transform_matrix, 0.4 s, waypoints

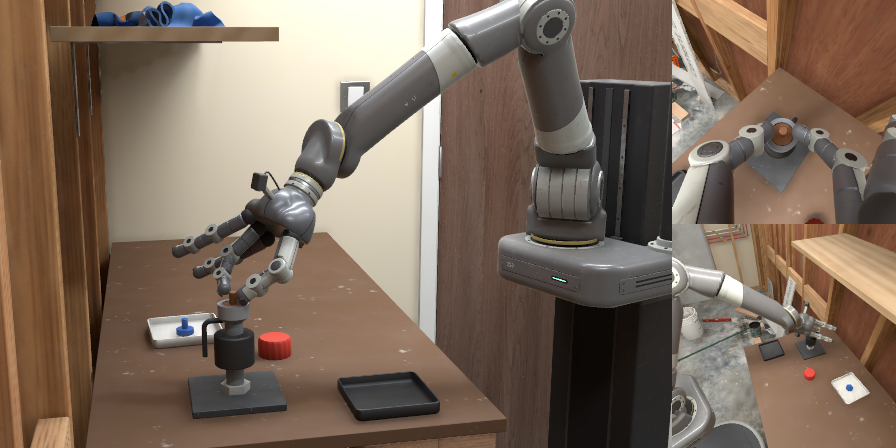R 757 -8 177, 71 14 -69, 26 -96 7, 21, tips 0 -24 175, 30 124 157, 0 20 178, -30 124 157. Base. Camera 1327 1165 547, -53 -82 -21, -84 54 0
matrix: 0.659 0.261 0.705 0.757 0.231 -0.963 0.141 -0.008 0.716 0.070 -0.695 0.177; gripper: 0.021; thumb: 0.000 -0.024 0.175; index: 0.030 0.124 0.157; middle: 0.000 0.020 0.178; ring: -0.030 0.124 0.157
base: 0.000 0.000 0.000

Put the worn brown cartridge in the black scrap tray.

matrix: 0.657 0.260 0.707 0.758 0.231 -0.963 0.140 -0.007 0.718 0.072 -0.693 0.174; gripper: 0.014; thumb: 0.000 -0.020 0.176; middle: 0.000 0.017 0.179
